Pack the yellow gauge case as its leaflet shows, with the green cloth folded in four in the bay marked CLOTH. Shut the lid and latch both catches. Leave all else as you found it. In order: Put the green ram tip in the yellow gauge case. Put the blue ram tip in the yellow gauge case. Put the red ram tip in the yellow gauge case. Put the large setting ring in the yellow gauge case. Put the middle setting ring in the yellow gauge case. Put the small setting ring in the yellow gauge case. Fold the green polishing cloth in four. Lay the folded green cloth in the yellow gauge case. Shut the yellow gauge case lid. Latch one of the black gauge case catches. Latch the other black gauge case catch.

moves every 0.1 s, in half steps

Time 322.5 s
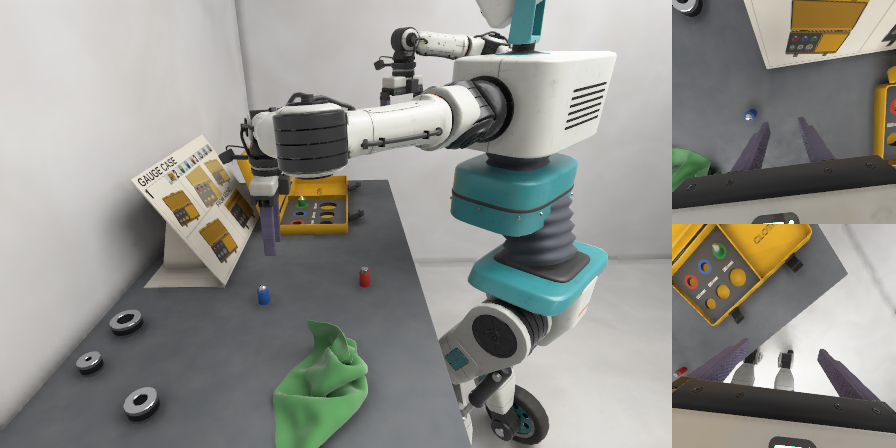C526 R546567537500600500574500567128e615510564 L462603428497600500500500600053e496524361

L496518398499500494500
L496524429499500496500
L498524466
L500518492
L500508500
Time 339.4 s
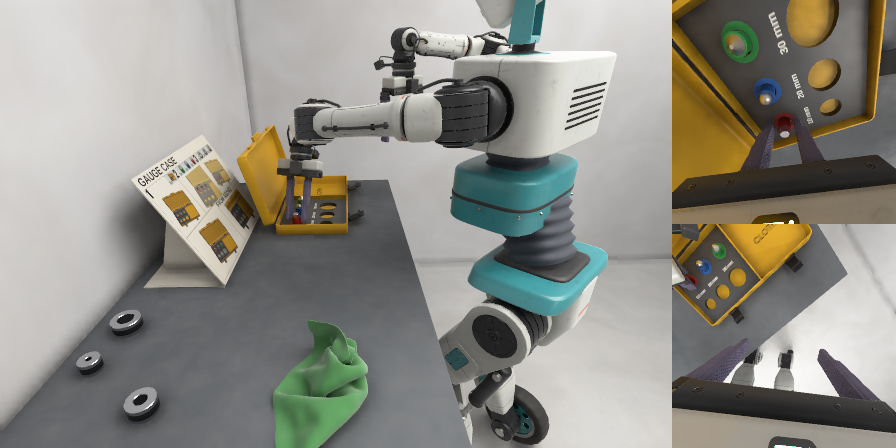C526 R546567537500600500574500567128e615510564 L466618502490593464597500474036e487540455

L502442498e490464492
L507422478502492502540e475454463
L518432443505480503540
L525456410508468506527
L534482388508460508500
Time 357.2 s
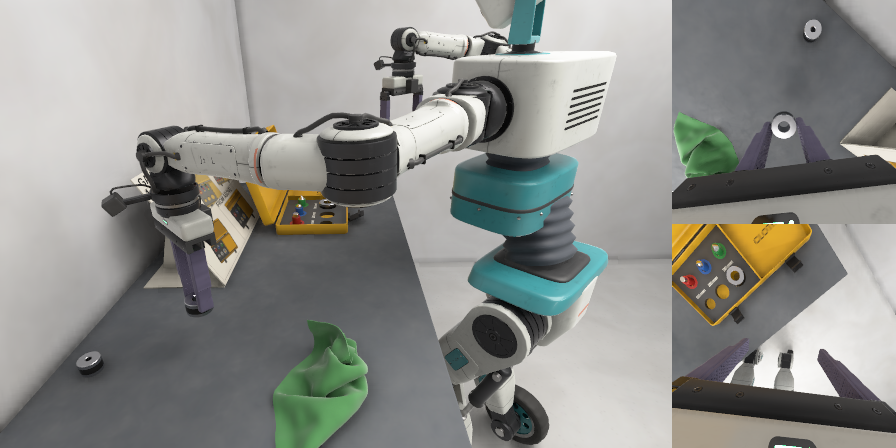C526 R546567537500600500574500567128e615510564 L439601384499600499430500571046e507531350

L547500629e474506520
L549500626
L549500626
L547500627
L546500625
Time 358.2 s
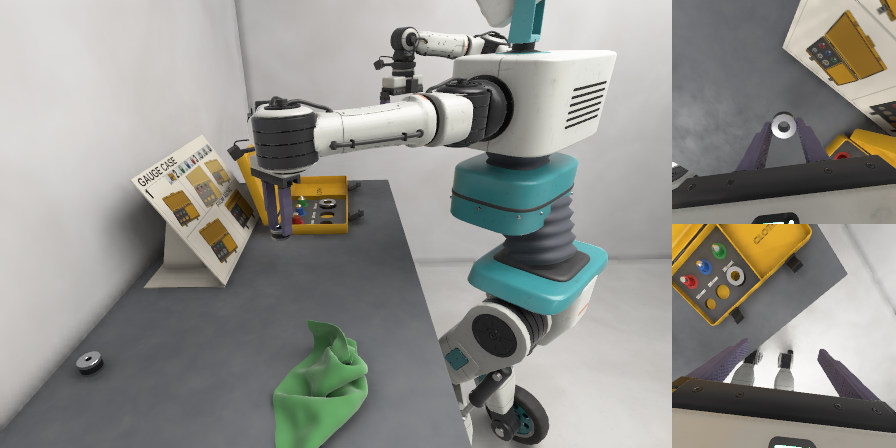C526 R546567537500600500574500567128e615509564 L465601453500600500430500571046e482529380

L545498621e462496605
L545498621e470498613
L546498623e479498617
L546498623e489498617
L546498623e500496619
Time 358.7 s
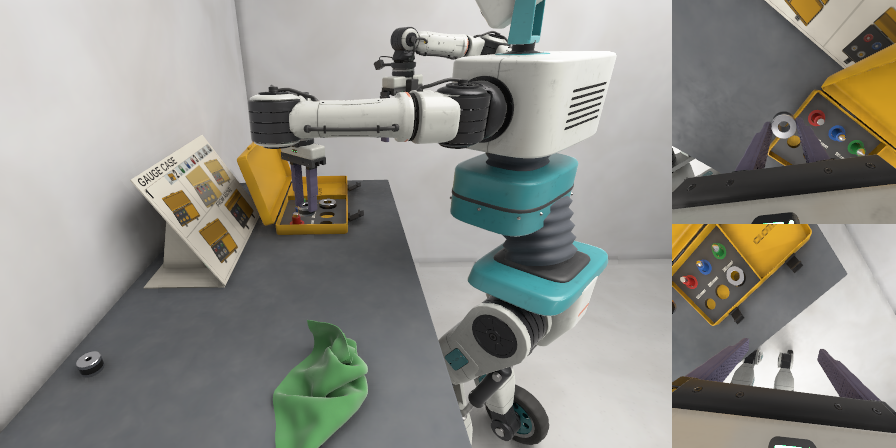C526 R546567537500600500574500567128e615509564 L477601487500600499430500571046e475529412

L546500623e511498623
L545504619e521504620
L540514608e528512606
L524534570e521516567
L508554529
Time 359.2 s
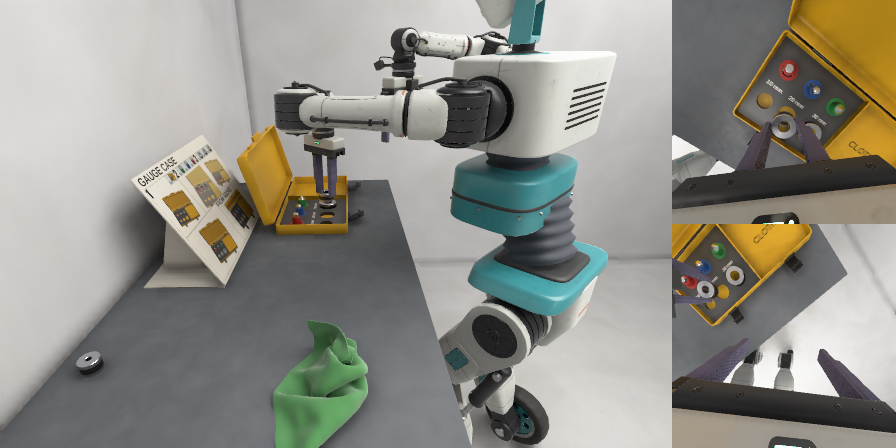C526 R546567537500600500574500567128e615510564 L488605516500600499430501571046e480530442

L499546504
L498530498
L498516498
L498508500
L500502500500498500500
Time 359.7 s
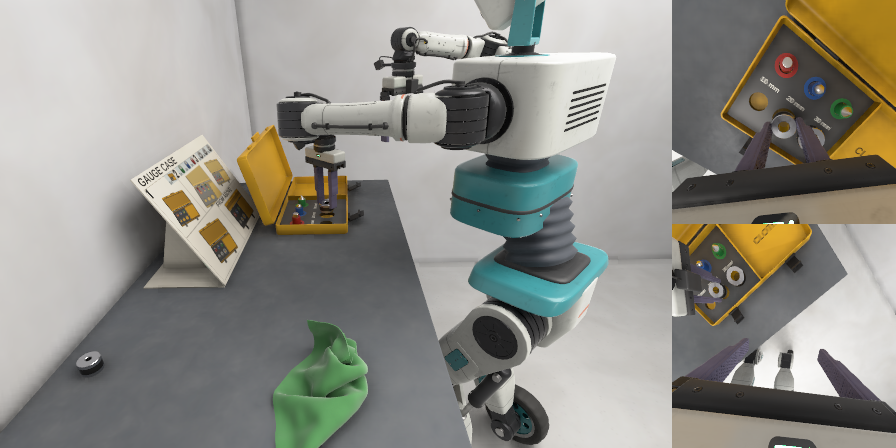C526 R546567537500600500574500567128e615510564 L488614517500600500430500571046e480535443

hold
hold
hold
hold
L498510498
L497522497
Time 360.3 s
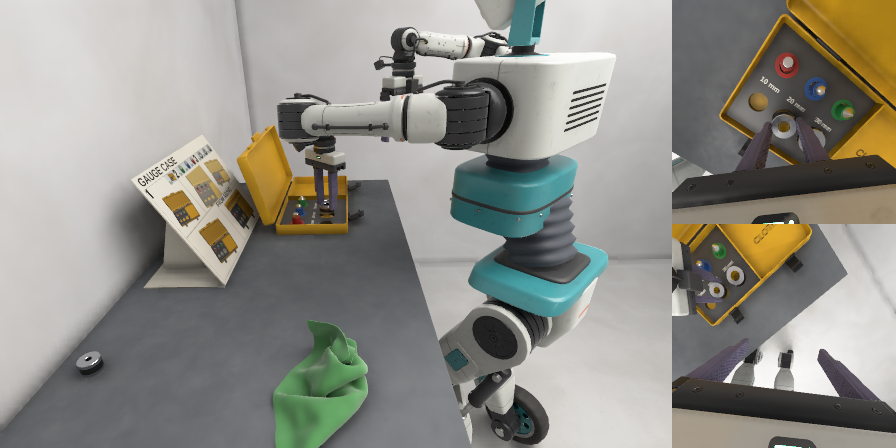C526 R546567537500600500574500567128e615510564 L488616517500600500429500571046e480535443

L497526497
L498520498
L500512500
L500506500
hold
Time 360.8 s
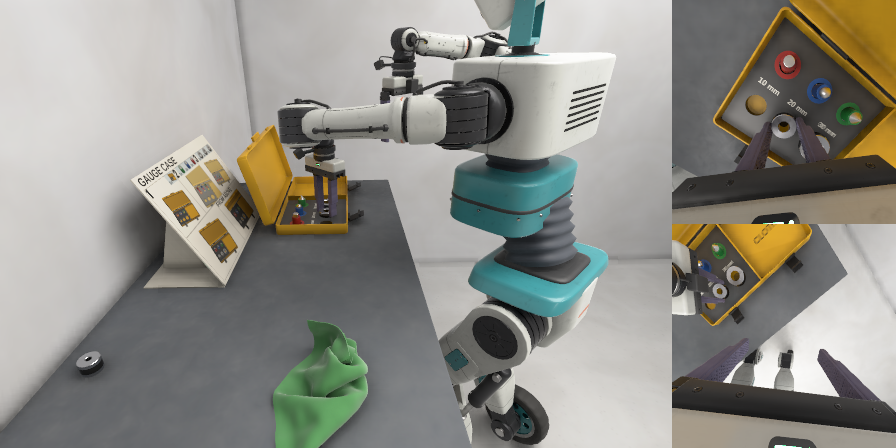C526 R546567537500600500574500567128e615510564 L488620516500600500429500571046e481538443

hold
hold
R531506510 L500500500500500500511
R562512519 L500494500
R581516525 L500460498
R590516527 L496424493500502500519e493458487
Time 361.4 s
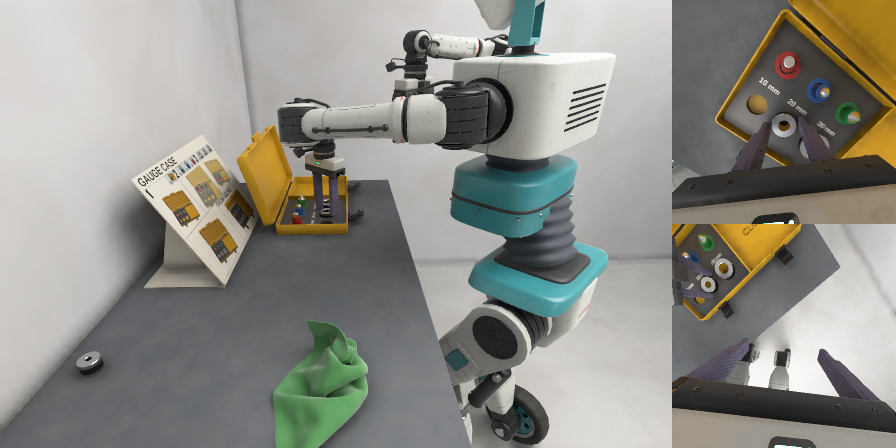C526 R557569541500600500574500567128e626512568 L488616516500600500429500571057e480536442

R594516528 L483422459498502502500
R594518528 L466438423497504505500
R594520528 L450468396495504505500
R592516529 L443490384493504506500
R592516529 L444500377493506506500
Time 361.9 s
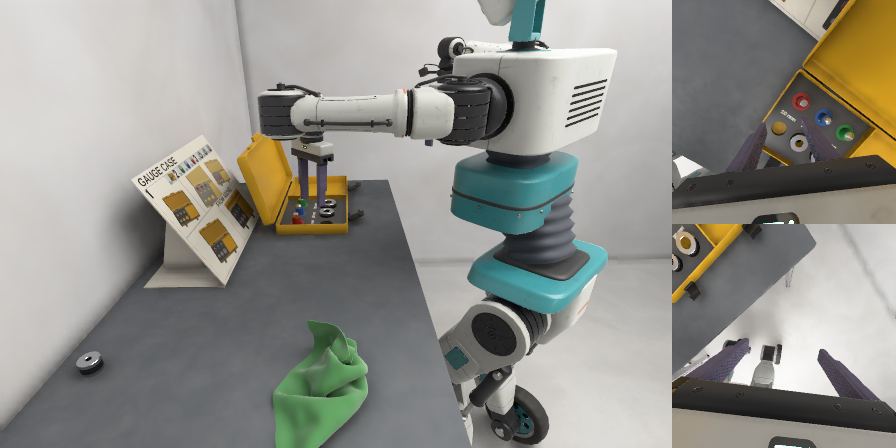C526 R580574548499600500574501567128e655517570 L479603498496600499431498573065e475529422

R592516529 L444500377493506506500
R586516526 L442500378493506506500
R575514522 L442502378493506506500
R553510517 L442502378493504506500
R531506510 L442500380493504506500
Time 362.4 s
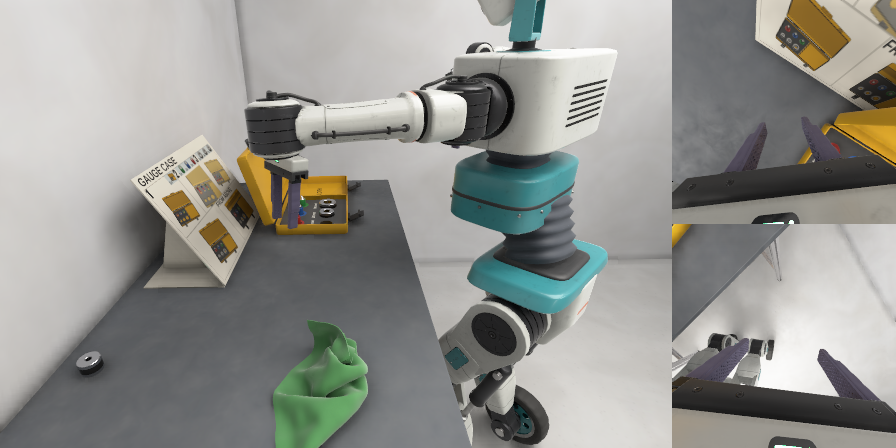C526 R604578556499600500574501567128e678523563 L462603461489599494436498577065e478529391

R513502505 L440500380494506508500
L440500380494506508500
L437500383494504508500
R500500500 L433500384494504508500
L430500387493504506500e539508446
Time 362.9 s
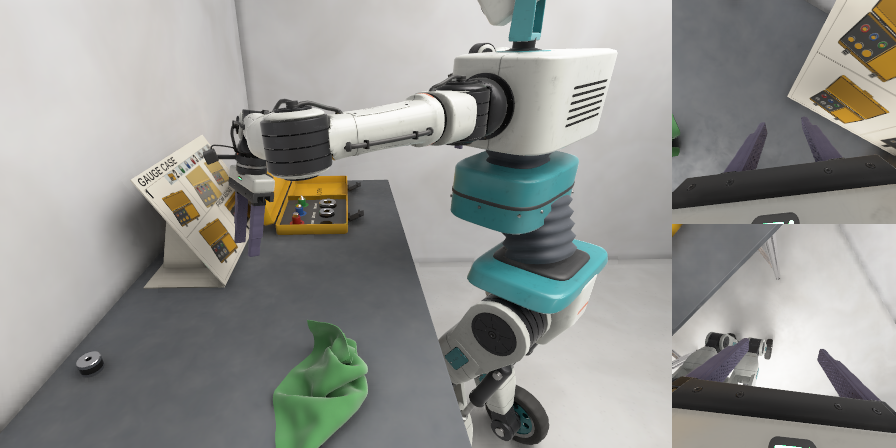C526 R606578556500600500574500567128e680524562 L445603428482598489440498580065e490529368

L424498390494506508500e534510458
Re500496502 L419498395494506508500e528506467
L415498396494506508500e518502482
L412500399494506508500e510502492
L410500401494504508500e502502498
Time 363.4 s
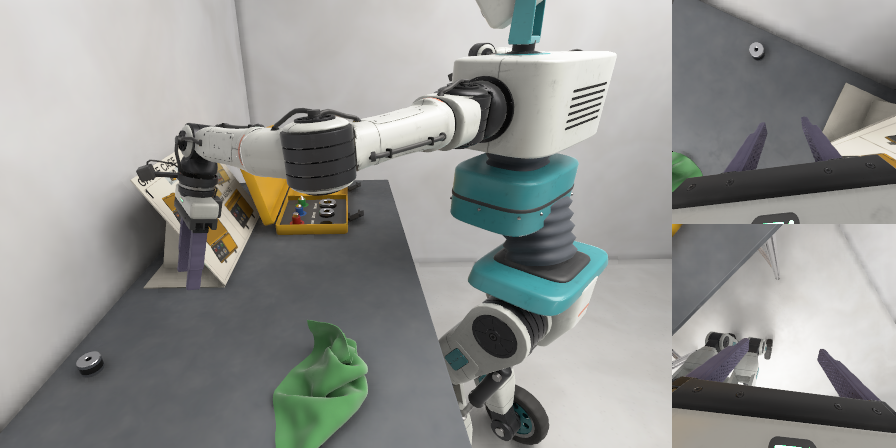C526 R606578556500600500574500567128e680524562 L423603398476596485445499583065e496531360

L409500404495504507500
L407500404496506509500
L407502406494506510500
L411508411494506508500
L430528434495504507500
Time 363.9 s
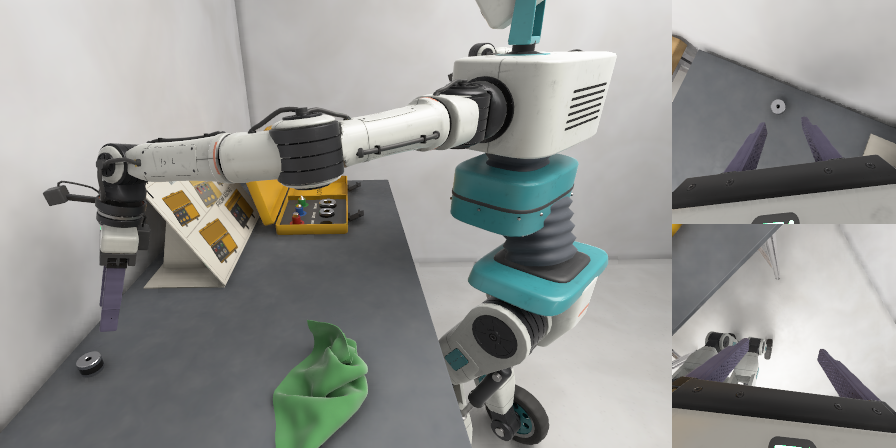C526 R606578556500600500574500567128e680524562 L398603372470594483449500586065e491531366

L456546459495502507500
L477542481
L491528496
hold
L500504502
